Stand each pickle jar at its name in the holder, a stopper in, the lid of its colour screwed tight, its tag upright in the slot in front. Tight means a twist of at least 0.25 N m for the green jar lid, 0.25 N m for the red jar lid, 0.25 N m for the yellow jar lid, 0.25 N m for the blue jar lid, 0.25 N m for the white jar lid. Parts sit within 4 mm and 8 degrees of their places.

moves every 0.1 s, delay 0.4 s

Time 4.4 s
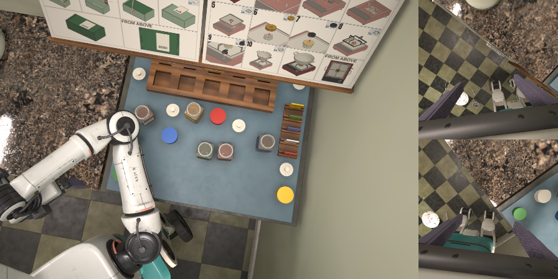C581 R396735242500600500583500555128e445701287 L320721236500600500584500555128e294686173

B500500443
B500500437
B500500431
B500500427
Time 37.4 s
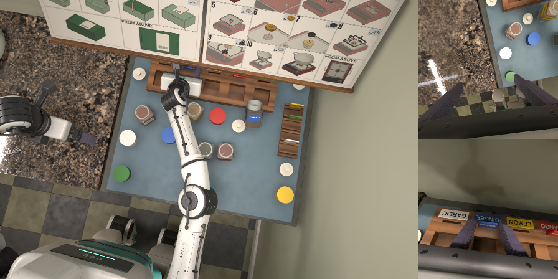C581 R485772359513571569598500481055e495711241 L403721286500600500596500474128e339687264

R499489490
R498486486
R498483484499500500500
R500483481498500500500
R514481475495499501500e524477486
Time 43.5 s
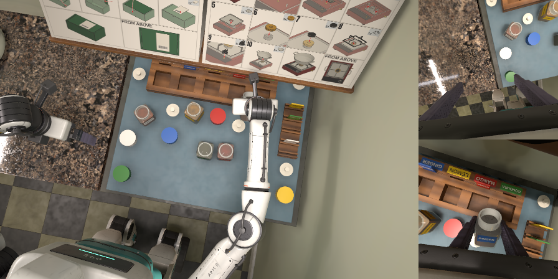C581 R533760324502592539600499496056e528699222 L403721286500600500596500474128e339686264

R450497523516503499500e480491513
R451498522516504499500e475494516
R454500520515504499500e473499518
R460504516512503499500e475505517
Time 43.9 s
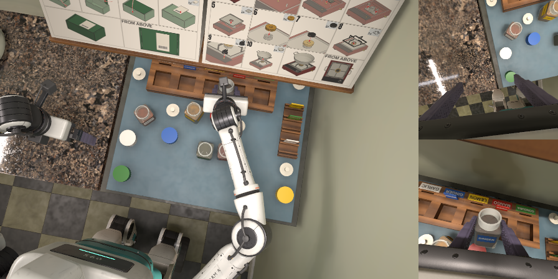C581 R511757335507578562599499489056e525694222 L403721286500600500596500474128e339686264

R468506511509502499500
R481508507506501499500
R491507503
R498503501
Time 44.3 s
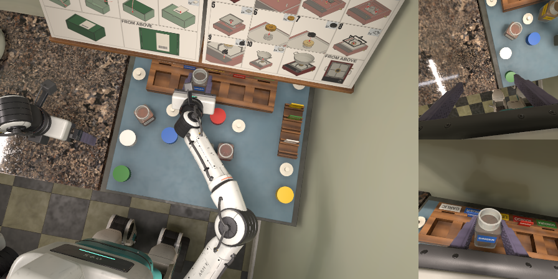C581 R490758345512562578599500484056e514693230 L403721286500600500596500474128e339686264

hold
hold
R500504499500501500500
R501508499
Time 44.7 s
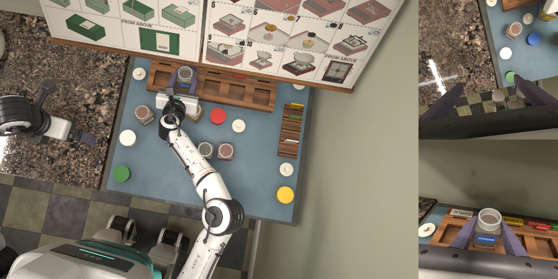C581 R483761347514556582599500483056e510696232 L403721286500600500596500474128e339687264

R500511499
R500511499
R500513499
R500519499
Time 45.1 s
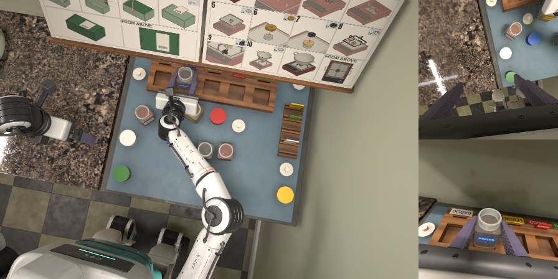C581 R483763347515556582598500482056e510698233 L403721286500600500596500474128e339687264

R500521499
R500522499
hold
R500522499
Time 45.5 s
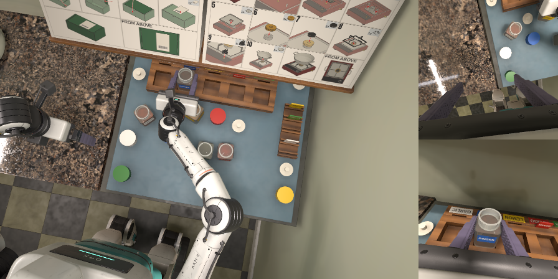C581 R483764347515555582598500482056e510699233 L403721286500600500596500474128e339686264

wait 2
R500509499495500498500
R499499500492500496500
R499497499493500495500
R499498499496500496500
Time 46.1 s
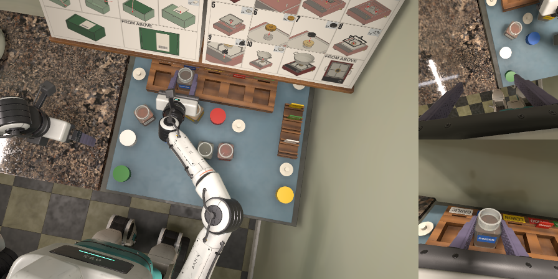C581 R483764347515555582598500482056e510700233 L403721286500600500597500474128e339687264

R499499501
R499501503
R498501503
R498500502501500501500
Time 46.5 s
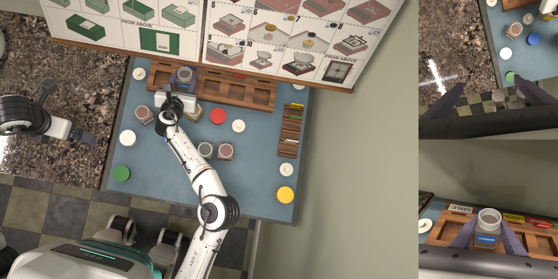C581 R482764347518561577598494482056e506698235 L403722286500600500597500474128e339687264

R499500501503500502500
R500501499505500503500
R501503497506500504500
R501504496505500503500
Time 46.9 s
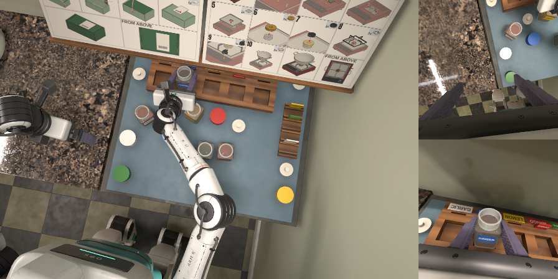C581 R482765348518562577598493482056e505699235 L403721286500600500596500474128e339686264

R501510496502500502500
R501514496
R500511496
R500504496
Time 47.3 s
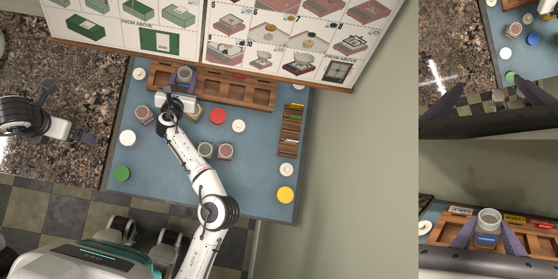C581 R482765348516555582598499482056e510700234 L403721286500600500596500474128e339687264

hold
hold
R500502497501500500500
R500500498503500499500e501500500
